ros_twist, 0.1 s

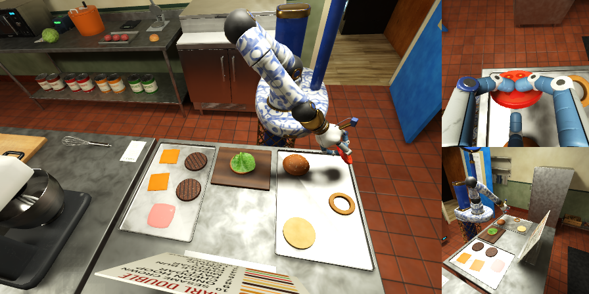R 351 221 114, 2 71 -70, 86 -37 -35, 7, tips 0 -9 132, 9 3 132, -14 9 134. Base. Camera 911 -71 755, -62 -20 -75, -19 98 -10

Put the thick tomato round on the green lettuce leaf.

twist: {linear: {x: 0.017, y: -0.131, z: 0.017}, angular: {x: 0.00, y: 0.00, z: -0.16}}
gripper: {position: 0.000}
thumb: {thumb_x: 0.000, thumb_y: 0.000, thumb_z: 0.000}
index: {index_x: 0.000, index_y: 0.000, index_z: 0.000}
middle: {middle_x: 0.000, middle_y: 0.000, middle_z: 0.000}
cmd_vel: {linear: {x: 0.000, y: 0.000}, angular: {z: 0.00}}
